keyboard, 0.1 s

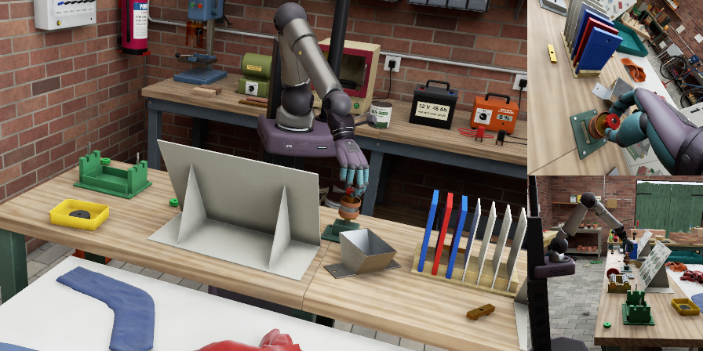R 296 585 1431, 0 100 0, 39 0 -92, 26, tips 15 25 125, 24 66 126, 7 66 126, -10 40 66, -21 39 59. Base. Camera 733, 3 37 93, 100 -9 0

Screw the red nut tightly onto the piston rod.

> x15 thumb 0 3 -2 index -1 2 -1 middle -1 -1 -1
